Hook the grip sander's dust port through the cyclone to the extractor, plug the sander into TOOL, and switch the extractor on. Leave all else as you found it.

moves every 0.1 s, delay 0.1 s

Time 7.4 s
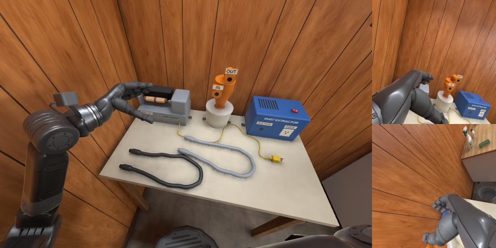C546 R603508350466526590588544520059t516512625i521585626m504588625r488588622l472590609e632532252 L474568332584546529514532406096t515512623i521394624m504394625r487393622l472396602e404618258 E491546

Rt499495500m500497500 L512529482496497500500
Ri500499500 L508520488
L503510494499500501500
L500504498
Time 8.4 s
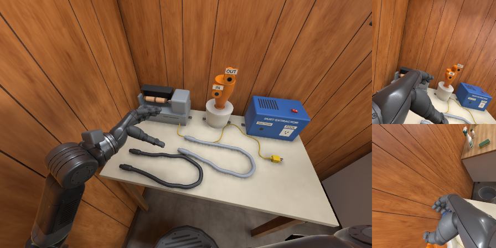C546 R603508350466526590588543520060t515509625i521584626m504585625r488585622l473587609e632532252 L479579325583548529517528406096t515512623i521394624m504394625r487393622l472396602e408623249 E491546

hold
hold
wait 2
R499500501
R500504503
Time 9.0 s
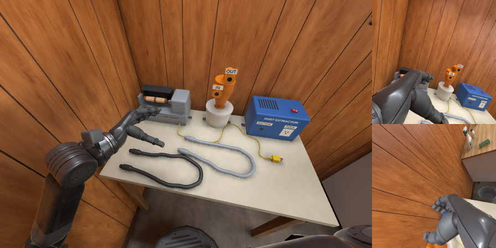C546 R602508350466526590588543520060t515509625i521584626m504585625r488585622l473587609e632532252 L478579326583548529517528406096t515512623i521394624m504394625r487393622l472396602e408623249 E491546

R502512507499499500500
R504521512497499500500
R504529517496498499500
R502537521496498499500
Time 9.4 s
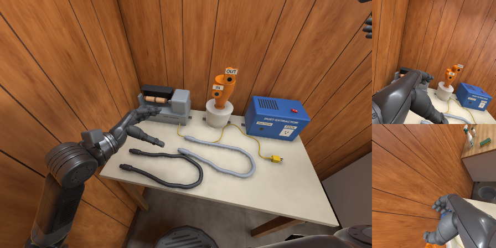C546 R604514354465528589588544520060t515509625i521584626m504585625r488585622l473587609e633538255 L478579326583548529517528406096t515512623i521394624m504394625r487393622l472396602e408623249 E491546

R499545523496497499500
R494554526495495498500
R487560527494493497500e497543522
R479564527494492496500e493546523
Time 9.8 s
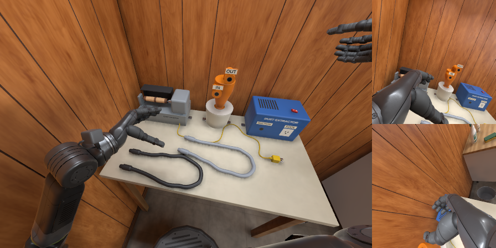C546 R603535363460535585587543523060t515509625i521584626m504585625r488585622l473587609e633553262 L478579325583548529517528406096t515512623i521394624m504394625r487393622l472396602e407623249 E491546

R468567528494490496500e488549527
R461571527493489495500e483549528
R457578527489487492500e477548531
R454584525485485488500e471545533
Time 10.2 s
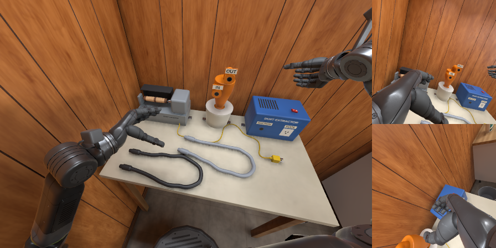C546 R589565374451546574586540532060t515509625i521584626m504585625r488585622l473587609e626574275 L478579325582548529517528406096t515512623i521394624m504394625r487393622l472396602e407623249 E491546

R446585522484482486500e466541534
R436581517484479484500
R427575510486477482500
R423564504488476480500
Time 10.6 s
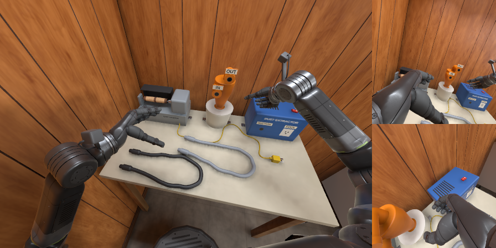C546 R566601382447572545582531547060t515509625i521584626m504585625r488585622l473587609e610589289 L478579325582548529517528406096t515512623i521394624m504394625r487393622l472396602e408623249 E491546

R423554498491475480500
R424545494493474480500
R430536490495475480500
R437527489497477481500
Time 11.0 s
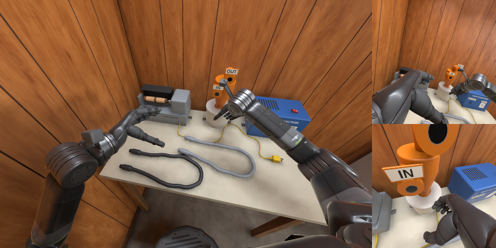C546 R535624380459590517567517572060t515509625i521584626m504585625r488585622l473587609e591597301 L479579325583548529517528406096t515512623i521394624m504394625r487393622l472396602e408623249 E491546

R445521488499479483500
R454515489500482485500e469500515
R464510490501485488500e475498512
R473506492501489491500e481498508
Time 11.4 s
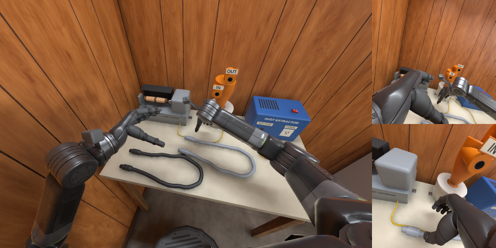C546 R514633375479598506546504589060t515509625i521584626m504585625r488585622l473587609e577597307 L479579325583548529517528406096t515512623i521394624m504394625r487393622l472396602e408623249 E491546

R482504494501492494500
R491501497500496496500
hold
R500499499500500500500
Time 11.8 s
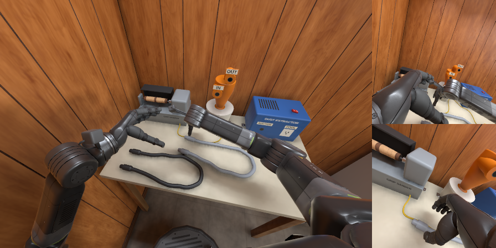C546 R507635373487599505537500593060t515509625i521584626m504585625r488585622l473587609e573597309 L479579325583548529517528406096t515512623i521394624m504394625r487393622l472396602e408623249 E491546

hold
hold
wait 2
R501499498
R502499498
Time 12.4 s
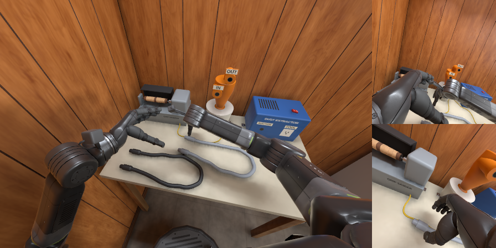C546 R507635373487599505537500593060t515509625i521584626m504585625r488585622l473587609e574597309 L479579325583548529517528406096t515512623i521394624m504394625r487393622l472396602e408623249 E491546

hold
hold
hold
R500508499t500504500i500496500m500495500r500496500l500496500
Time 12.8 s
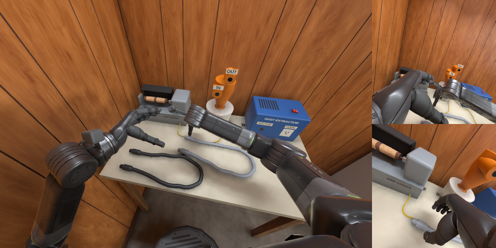C546 R508635373487599505537500593060t515509625i521584626m504585625r488585622l473587609e574597309 L479579325583548529517528406096t515512623i521394624m504394625r487393622l472396602e408623249 E491546

R500518499t500509500i500490500m500490500r500490500l500491500
R500526499501499501500t501506500i500497500m500499500r500494500l500495500
R500529499t502524496i500488499m500494499r500494500l500495500
R500528499t500501500i500497500m500496500l500498500
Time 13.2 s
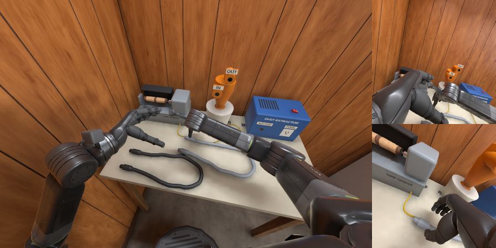C546 R508644373486599506537500593047t515516625i521578626m504579625r488578622l473580609e574601306 L479579325583548529517528406096t515512623i521394624m504394625r487393622l472396602e408623249 E491546

R500525499t500501500i500497500m500495500r500497500l500497500
R500519499t499493501m500498500
R500515499
R500508499
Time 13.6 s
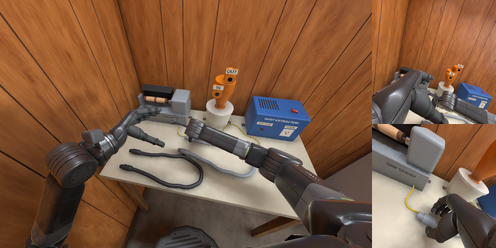C546 R508654373486599506537500593039t515520624i521574625m504574625r488575622l472577609e572604304 L479579325583548529517528406096t515512623i521394624m504394625r487393622l472396602e408623249 E491546

hold
hold
hold
Rt500504500i500495500m500496500r500495500l500496500
hold
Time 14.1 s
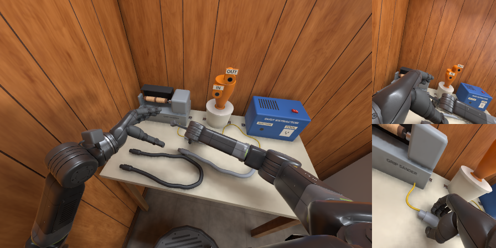C546 R508655373486599506537500593039t515520624i521574625m504574625r488575622l472577609e572605303 L479579325583548529517528406096t515512623i521394624m504394625r487393622l472396602e408623249 E491546

Rt500504500i500495500m500496500r500495500l500496500
Rt500504500i500495500m500496500r500495500l500495500
Ri500495500m500496500r500495500
Rt500503500i500494500m500496500r500495500l500495500
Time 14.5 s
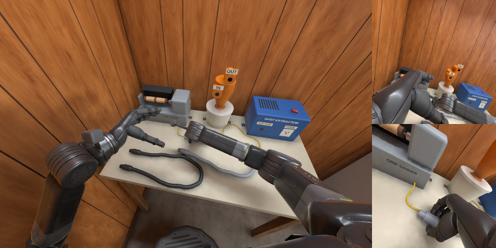C546 R508655373486599506537500593028t515525624i521567626m504569625r488568622l472571609e572605303 L479579325583548529517528406096t515512623i521394624m504394625r487393622l472396602e408623249 E491546

Rt500504500i500494500m500496500r500495500l500495500
Rt500499500i500500499m500496500r500495500l500494500
Rm500495500r500495500l500494500
Rt501511498i500492498m500498499r500496500l500495500
